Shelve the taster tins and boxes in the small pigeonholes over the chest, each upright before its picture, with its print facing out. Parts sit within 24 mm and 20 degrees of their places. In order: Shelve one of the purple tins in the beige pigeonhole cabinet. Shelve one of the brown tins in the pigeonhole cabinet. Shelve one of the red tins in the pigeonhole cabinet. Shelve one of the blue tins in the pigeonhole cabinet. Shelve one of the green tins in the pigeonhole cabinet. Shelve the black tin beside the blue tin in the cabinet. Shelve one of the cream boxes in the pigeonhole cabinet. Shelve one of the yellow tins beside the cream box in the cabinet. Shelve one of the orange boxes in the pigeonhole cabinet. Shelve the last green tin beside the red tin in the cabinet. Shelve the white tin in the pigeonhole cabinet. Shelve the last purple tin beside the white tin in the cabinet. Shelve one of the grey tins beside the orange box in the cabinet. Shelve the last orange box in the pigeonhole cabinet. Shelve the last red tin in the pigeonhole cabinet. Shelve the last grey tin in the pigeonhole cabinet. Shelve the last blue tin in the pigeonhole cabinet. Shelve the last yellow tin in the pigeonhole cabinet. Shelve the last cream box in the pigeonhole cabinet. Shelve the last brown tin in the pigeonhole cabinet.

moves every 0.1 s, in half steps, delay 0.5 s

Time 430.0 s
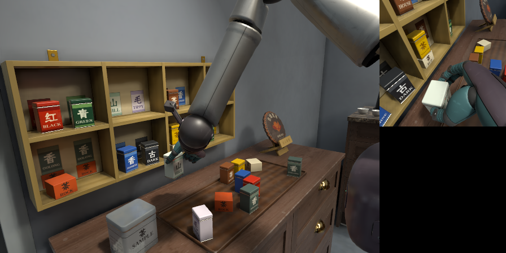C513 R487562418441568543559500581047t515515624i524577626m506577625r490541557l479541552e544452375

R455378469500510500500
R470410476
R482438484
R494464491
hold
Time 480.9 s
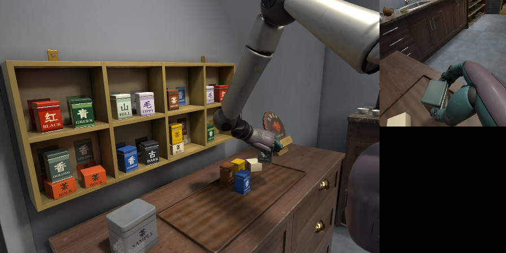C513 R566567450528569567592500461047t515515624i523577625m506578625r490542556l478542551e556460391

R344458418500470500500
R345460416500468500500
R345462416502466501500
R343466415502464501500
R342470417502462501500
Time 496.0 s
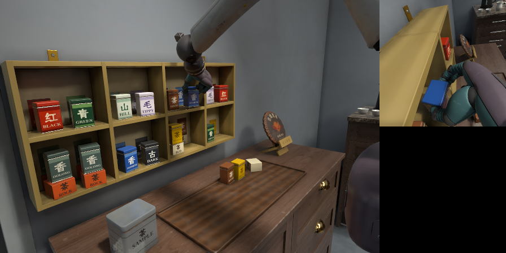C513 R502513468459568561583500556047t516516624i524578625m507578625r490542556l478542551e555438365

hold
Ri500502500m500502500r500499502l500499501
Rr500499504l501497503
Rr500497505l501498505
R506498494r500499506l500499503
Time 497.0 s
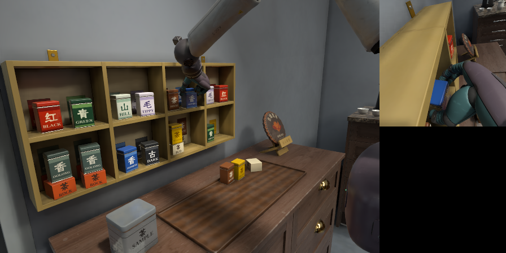C513 R500515471459568561583500556057t515511624i524583626m507583625r490541560l479539554e553440367

R555512462497492498500t500494500i500505500m500505500
R556530490495486497500
R562554514493480496500l501500501
R576578529493474493500
R593600533491472492500
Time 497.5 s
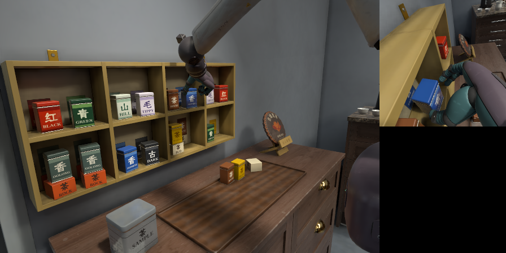C513 R504514465459568561583500556057t515511624i524583626m507583625r490540565l478539557e556435362

R606620531491472492500
R613632524489472491500
R615642516489474491500e537544592
R614646511489478491500e563552606
R610644506491482492500
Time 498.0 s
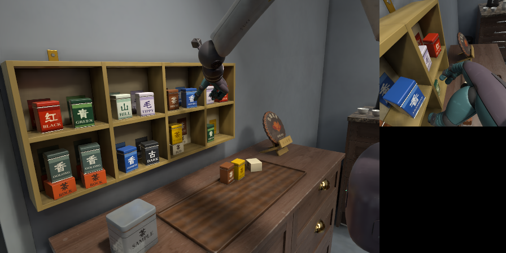C513 R514519462456570556578500562068t515505624i524588626m507588625r490540565l479539559e562432361

R600636502493484493500
R588622499495488492500
R564610500
R537602505499494497500
R515588507
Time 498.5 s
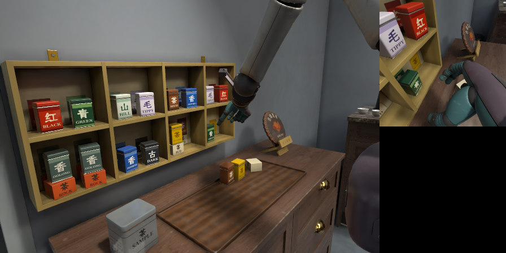C513 R536547467451577541564500576068t515505624i524588626m507588625r490540566l479539559e566439375

R503568507
R497542505
hold
hold
hold
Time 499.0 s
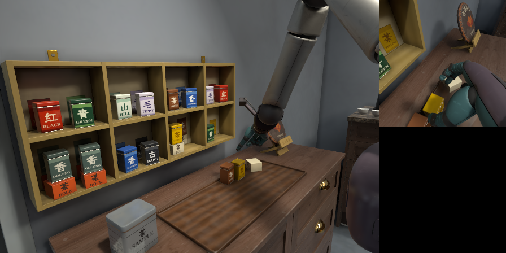C513 R552570467452581535559500581068t515505624i524588626m507588625r490540566l479539559e579452393

R501500498
hold
R501500498
R497504501
R493512503
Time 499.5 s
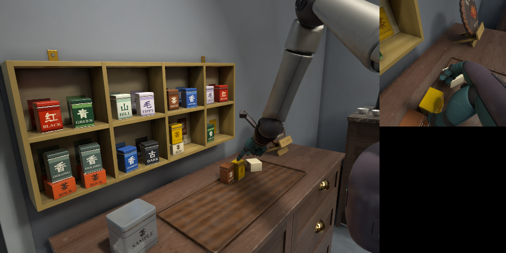C513 R552581469451581534558500582068t515505624i524588626m507588625r490540566l479539559e580460398

R486524508
R485536509
R485542509
R489544507t500506500i500495500m500494500
R492538505500500500500t500512500i500489500m500488500
R494530501t500512500i500489500m500488500
R497518501t500501500i500500499m500499500
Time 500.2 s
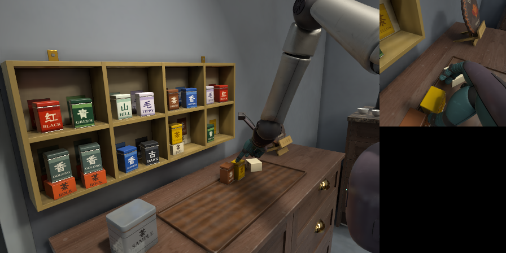C513 R551583469452581534558500582068t515505624i524588626m507588625r490540566l479539559e579462399

Rt500505499i500499499m500499499l500500499
Rt500511499i499496500m499496499r500500497l500500497
Rt501517498i499492500m499492498
Rt501514498
Rt501516498i499491499m500491498r500500497l501501498
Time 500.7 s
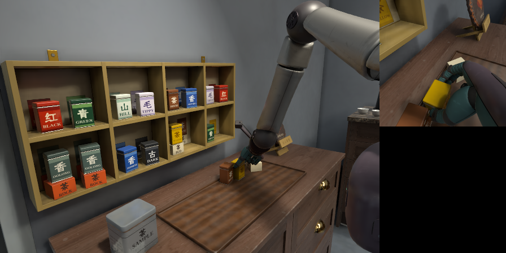C513 R549592471452581534558500582050t515514625i524579626m507578626r490540566l479539559e577469403

Rl501501498
Rr500500497l501501498
R499500497r499500497l500500498
hold
Rr500501497l500500498
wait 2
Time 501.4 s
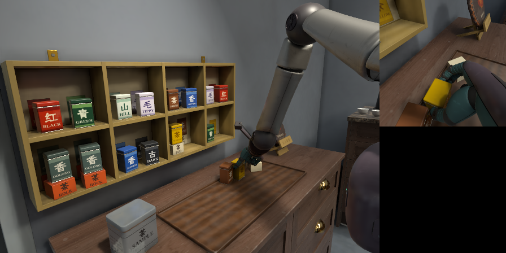C513 R549592471452581534558500582047t515516624i523579625m506578625r491540561l479540555e577470403

R499488497i500491499r499501499l500501499
R499474497
R501450503500502500500
R501430513500506500500r500501499l500501499
R500412531500512500500
R499402547500518500500
R496394562500524500500
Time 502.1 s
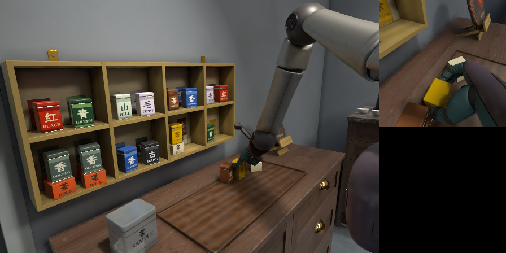C513 R549592471452581534558500582047t515516624i523579625m506578625r490541557l479540552e577470403

R498390567501526498500
R494392565500526500500e394472435
R492400561500524500500e416482446
R490412553502520501500e458486469
R493432541502516501500e496488488
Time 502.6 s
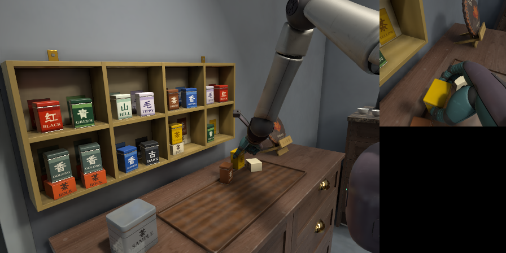C513 R549580475453581536562500579047t515516624i524579625m506578625r490542556l478542551e573461397

R498454525500512500500e514490500
R503476514
hold
hold
hold
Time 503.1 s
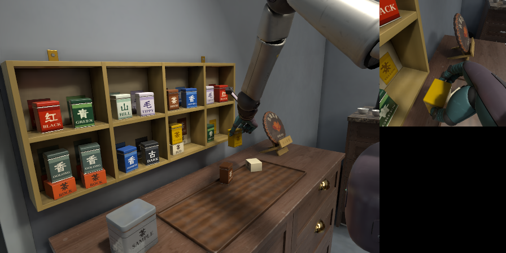C513 R548560488461581543574500567047t515516624i524579625m506578625r490542556l478542551e557454387

R502498497
hold
R497498501
R492500509
R479504525
